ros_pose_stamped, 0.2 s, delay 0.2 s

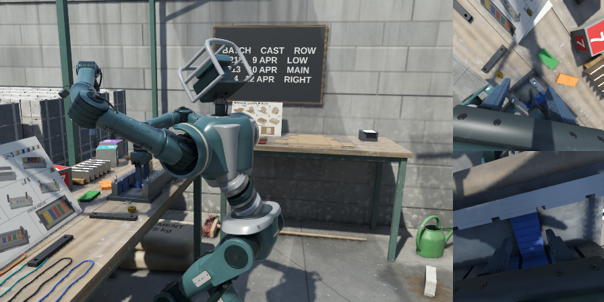R 360 55 50, 1 0 -100, -29 96 0, 62. L 401 267 277, 0 0 -100, 79 -62 0, 64. Base. Camera -571 1148 475, 44 -88 -21, -89 -45 2
right_pose: {position: {x: 0.3595, y: 0.0554, z: 0.0498}, orientation: {x: -0.147, y: 0.989, z: -0.001, w: 0.003}}
right_gripper: {position: 0.0620}
left_pose: {position: {x: 0.4013, y: 0.2671, z: 0.2775}, orientation: {x: 0.900, y: 0.436, z: -0.003, w: 0.001}}
left_gripper: {position: 0.0638}
base: {forward: 0.0000, left: 0.0000, turn_left: 0.000}

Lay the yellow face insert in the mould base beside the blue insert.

right_pose: {position: {x: 0.3625, y: 0.0312, z: 0.1160}, orientation: {x: -0.099, y: 0.995, z: -0.005, w: 0.003}}
left_pose: {position: {x: 0.4016, y: 0.2670, z: 0.2773}, orientation: {x: 0.900, y: 0.436, z: -0.003, w: 0.001}}
base: {forward: 0.0000, left: 0.0001, turn_left: 0.000}
